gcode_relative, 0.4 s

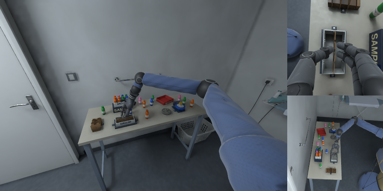R 828 -94 82, 8 42 -90, 100 -4 7, 7, tips 0 -15 177, 15 13 178, -15 14 178. Base. Head -19 26. Camera 144 -36 600, 85 -29 -44, -33 -94 0

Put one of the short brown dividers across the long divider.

G91 G1 X-1.0 Y33.2 Z27.0 A-1.2 B-6.7 C16.5 S3.6
M100 (thumb) 0.0 3.2 -1.4
M100 (index) 0.0 -2.1 -0.5
M100 (middle) 0.0 -1.5 -0.4
